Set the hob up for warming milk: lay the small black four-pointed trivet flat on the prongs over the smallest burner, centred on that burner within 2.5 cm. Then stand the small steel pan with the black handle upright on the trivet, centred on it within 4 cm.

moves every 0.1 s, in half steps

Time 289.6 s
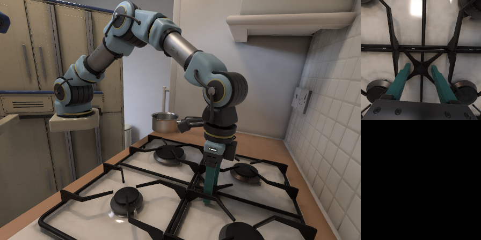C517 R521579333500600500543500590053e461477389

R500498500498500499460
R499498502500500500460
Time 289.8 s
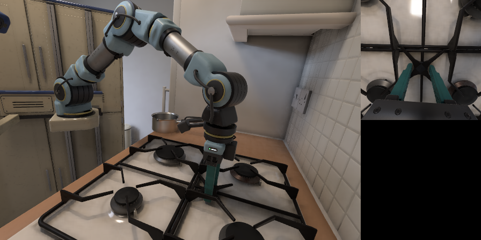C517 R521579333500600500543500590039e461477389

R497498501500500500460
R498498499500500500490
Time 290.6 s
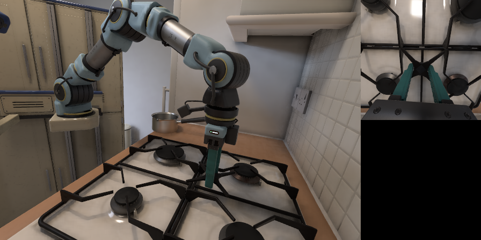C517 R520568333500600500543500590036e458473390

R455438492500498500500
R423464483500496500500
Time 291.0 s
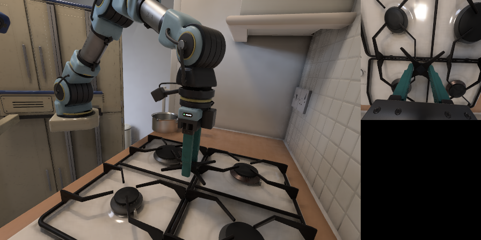C517 R503561330500600500541500591036e449464391

R394500479500496500500
R394500479500496500500
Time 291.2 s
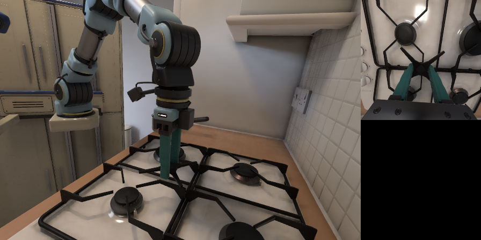C517 R492561327501600500539500592036e443459391

R397500478
R404500478499496502500e461476501
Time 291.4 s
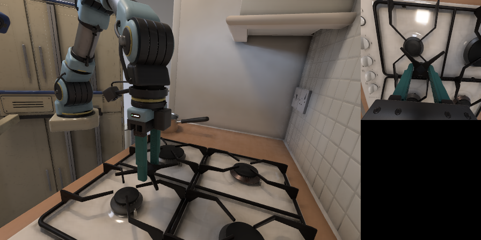C517 R481562325500600501538499592036e437456390

R424498484e473482501
R447498489e479488499
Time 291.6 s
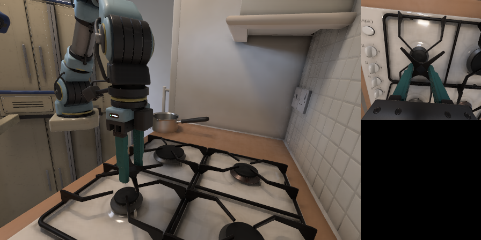C517 R474561323500600500537500593036e434454391

R472498496e489496498
hold
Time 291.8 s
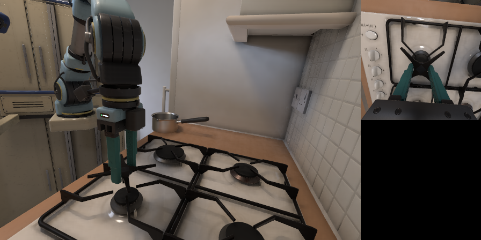C517 R472561323500600500537500593036e432453390

hold
hold
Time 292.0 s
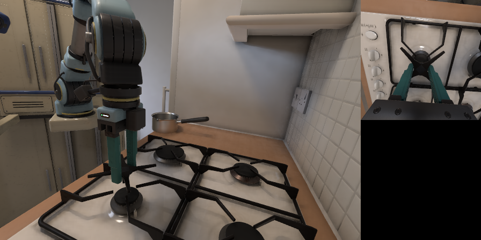C517 R472561323500600500537500593036e432453391

R499520502
R499538502501498498500
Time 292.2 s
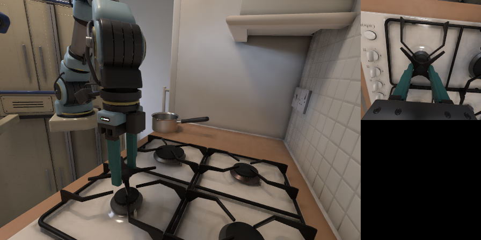C517 R472565323500600500537500593036e433453390

R499540502
R497530501
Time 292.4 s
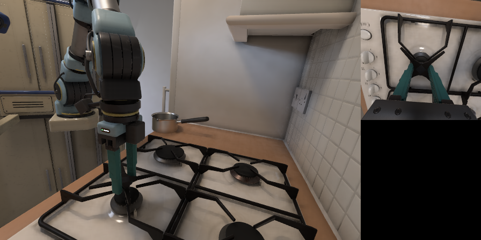C517 R472569323500600501536499593036e434455388

R497524501
R497518501
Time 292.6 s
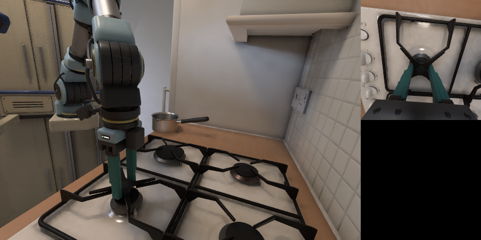C517 R472571323500600501536499593036e435456387

R499508502
hold
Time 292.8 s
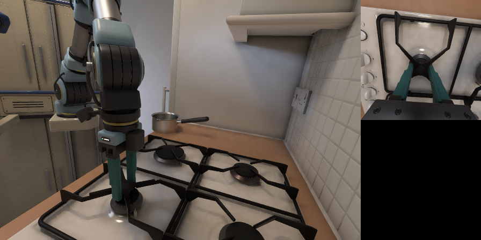C517 R472572323500600500536499593036e435456387

hold
R500500500500500500514
hold
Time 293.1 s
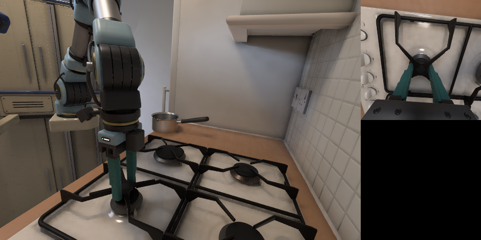C517 R472572323500600500536500593039e435456387

hold
hold
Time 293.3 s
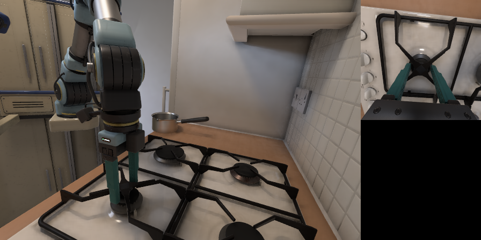C517 R472572323500600500536500593050e435456387

R500494500
R500474500
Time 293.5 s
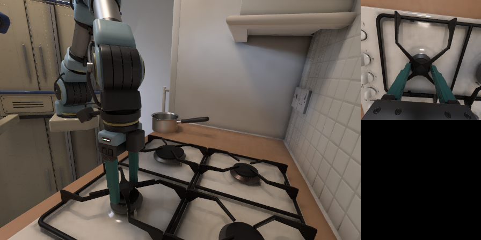C517 R472572323500600501536499593050e435456387

R498450503
R496426517500502500500
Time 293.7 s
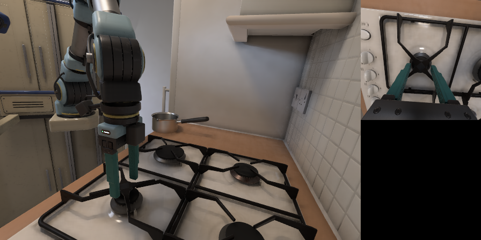C517 R472569323500600500536499593050e433454389

R497418538502504501500
R497438567503512499500
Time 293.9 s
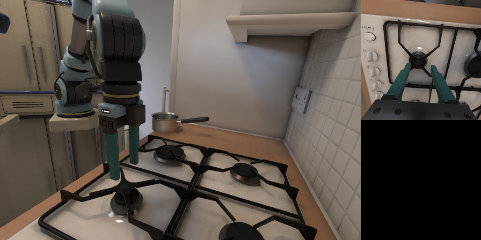C517 R472558327500600501538499593050e430450394

R495466592503520499500
R496484605501524498500
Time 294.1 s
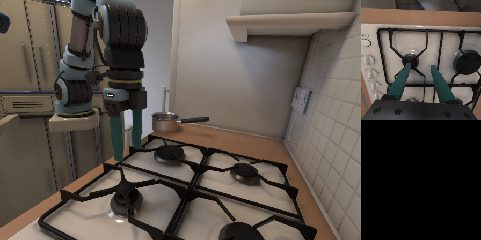C517 R471554337501600501544498590050e426446400

R497490608501524498497
R495494607503522499500
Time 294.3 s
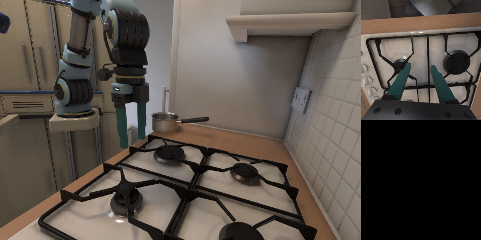C517 R471553348502600501552498585049e421442407

R495494607503522499500
R495494607503522499500
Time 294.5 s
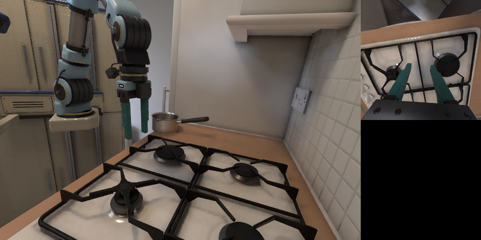C517 R470553359502600501559497581047e416440413

R497492608503522499500
R497492608503522499500
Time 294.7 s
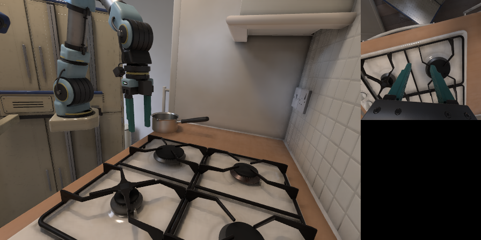C517 R470552371503600502566497575047e411438418

R495494607504522498500
R495494607504522498500
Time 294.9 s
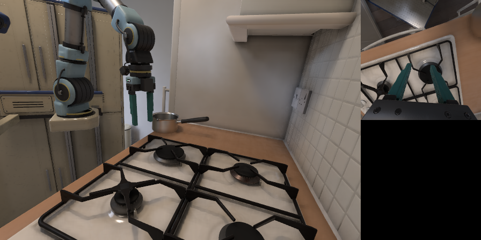C517 R470552383504600502572496570047e405436421

R495494607503522499497
R495492607503522499500
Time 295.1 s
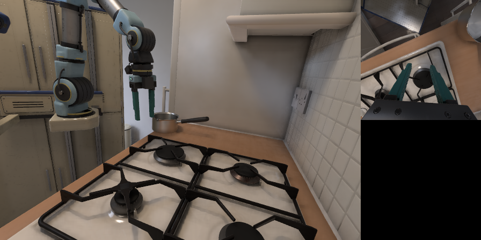C517 R469551394505600502577495564044e399435424

R495492607503522499500
R497494608503522499500
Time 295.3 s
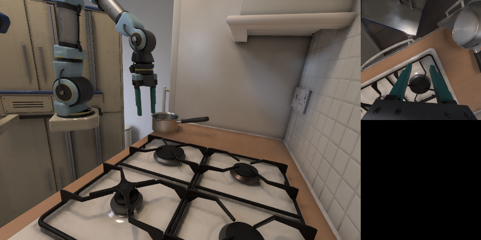C517 R469550406505600502582494557044e395435426

R495496607503522499500
R496502605504522498500
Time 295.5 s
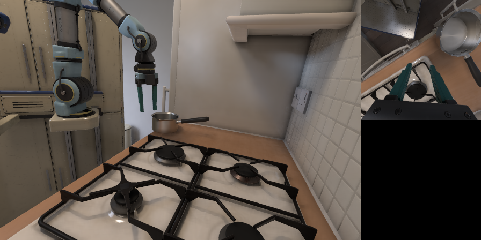C517 R468550417506600502586494550044e392435427

R497512603504522498500
R497528596503520499500
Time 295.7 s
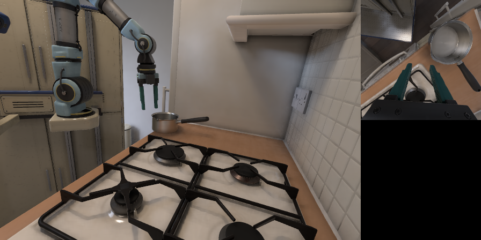C517 R468551428507600503590492543044e391435428

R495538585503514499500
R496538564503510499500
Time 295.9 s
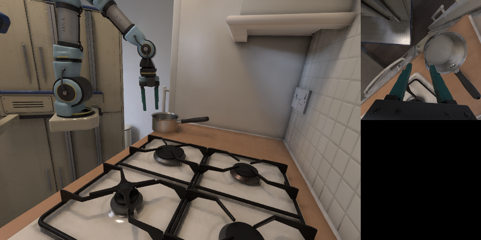C517 R468555438507600502592492538044e393435429

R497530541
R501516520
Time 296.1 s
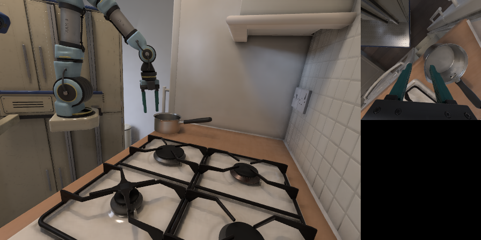C517 R467559442507600503593492536044e396435430

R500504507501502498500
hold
